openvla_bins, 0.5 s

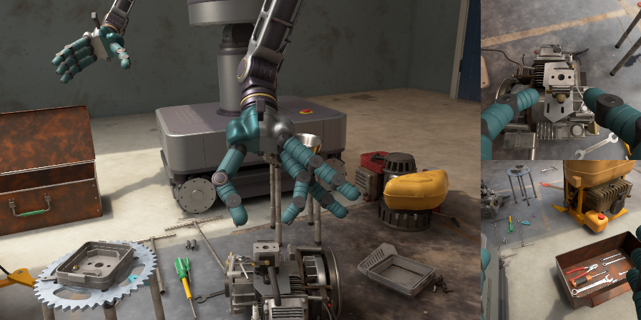R -528 -336 1393, 3 69 -72, -100 8 4, 202, tips 0 -119 232, 37 116 235, 0 116 235, -37 116 235. L 47 101 754, 2 88 -47, -100 4 3, 63, tips 0 47 232, 37 -164 207, 0 -44 235, -37 -155 215. Camera 566, -5 -95 -31

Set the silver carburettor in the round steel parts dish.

128 128 128 128 128 128 255 128 128 128 128 128 128 128 128 128 128 128 128 129 140 121 128 130 128 80 128 128 128 128 128 128 128 128 128 128 124 125
